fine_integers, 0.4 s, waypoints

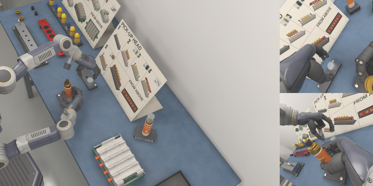R 478 -89 939, 6 95 -29, 100 -6 0, 29, tips 15 26 124, 21 69 125, 4 70 125, -12 68 122, -28 67 109. L 600 -70 958, -1 0 -100, -81 59 1, 50, tips 15 -14 124, 24 -80 126, 6 -79 125, -10 -41 66, -21 -39 60. Base. Camera 57 -897 2268, 44 38 -82, 78 -60 14
47810,-8851,93879,-14772,-13899,-10973,2877,1500,2581,12392,2079,6915,12481,412,7000,12501,-1192,6783,12167,-2761,6742,10874,59966,-7032,95763,14238,-27896,-36,5045,1453,-1399,12418,2413,-7954,12559,617,-7934,12498,-965,-4067,6582,-2136,-3889,5962,0,0,0

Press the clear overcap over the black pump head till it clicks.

47819,-8918,93883,-14777,-13880,-10956,1377,1717,4546,11803,2107,6077,12298,412,6400,12401,-1161,6373,12067,-2753,6727,10872,61830,-6954,94185,16271,-26838,60,5015,1458,-1399,12419,2410,-7929,12519,612,-7892,12493,-966,-4070,6596,-2124,-3902,5941,-2,-2,-4
